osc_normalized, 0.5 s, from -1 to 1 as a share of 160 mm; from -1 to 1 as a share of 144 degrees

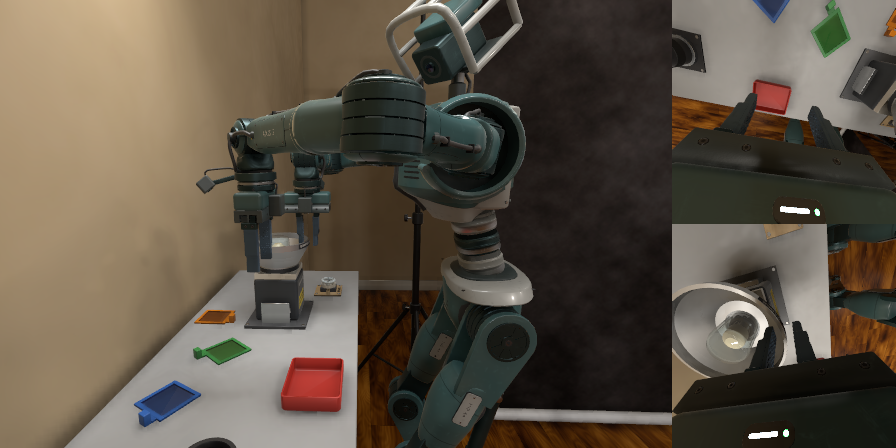R 376 -3 201, 0 -1 -100, -100 -2 0, 25. L 415 280 237, 0 2 -100, 1 -100 -2, 72. Base. Camera 220 909 425, 9 -98 -19, -100 -9 -1

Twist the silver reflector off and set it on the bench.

[0.001, -0.001, -0.002, 0.000, 0.000, 0.000, 1.00, 0.000, 0.000, 0.000, 0.000, 0.000, 0.000, -0.31, 0.000, 0.000, 0.000]
